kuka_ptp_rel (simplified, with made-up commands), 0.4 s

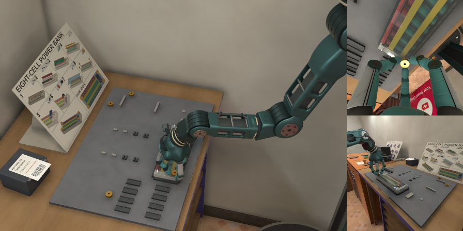R joints -26 16 86 -13 -64 -160, 499 181 59, 0 0 -100, -99 -13 0, 24, tips 0 -20 153, 18 10 152, -18 10 152. Torso joints 834. Base. Camera 182 1149 1267, 23 -69 -68, -95 -31 0

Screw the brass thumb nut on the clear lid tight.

PTP_REL {A1 -4.04, A2 3.75, A3 -5.80, A4 -17.80, A5 -11.01, A6 32.28}
GRIP(3.4)
SET_thumb({thumb_x 0.0, thumb_y 0.4, thumb_z -0.4})
SET_index({index_x 0.0, index_y -0.7, index_z 0.2})
SET_middle({middle_x 0.2, middle_y 0.2, middle_z 0.2})
